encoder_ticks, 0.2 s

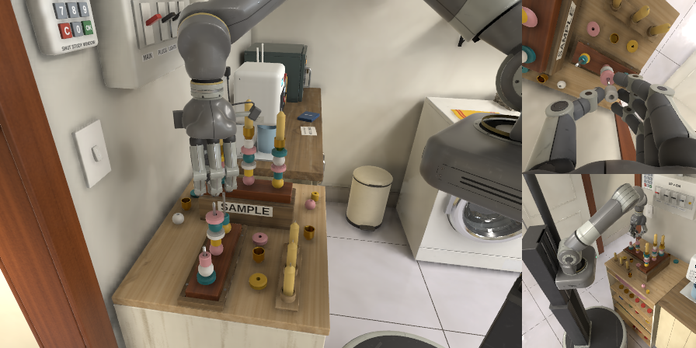R joints -6 51 55 97 -63 67 -97, 455 412 222, -5 3 -100, -90 43 6, 19, tips 0 -19 175, 30 15 177, 0 24 178, -30 15 177. Torso joints 891. Base. Camera -44 728 564, 65 -59 -48, -66 -75 2
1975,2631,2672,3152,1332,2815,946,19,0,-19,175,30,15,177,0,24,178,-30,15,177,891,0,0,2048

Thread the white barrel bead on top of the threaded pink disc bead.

1972,2640,2665,3152,1327,2804,952,4,0,-14,173,30,16,177,0,16,176,-30,15,177,891,0,0,2048
